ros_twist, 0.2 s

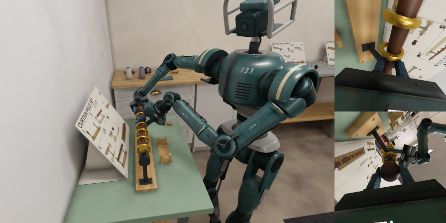R 406 -361 127, 35 94 0, -88 33 34, 47. L 458 -232 123, 55 -49 -67, 66 -24 71, 27. Base. Camera 763 592 605, -43 -79 -43, -87 49 -1

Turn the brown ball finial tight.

right_twist: {linear: {x: 0.000, y: 0.000, z: 0.000}, angular: {x: 0.79, y: 2.06, z: 0.05}}
right_gripper: {position: 0.045}
left_twist: {linear: {x: 0.000, y: 0.000, z: 0.000}, angular: {x: 0.00, y: 0.00, z: 0.00}}
left_gripper: {position: 0.000}
cmd_vel: {linear: {x: 0.000, y: 0.000}, angular: {z: 0.00}}
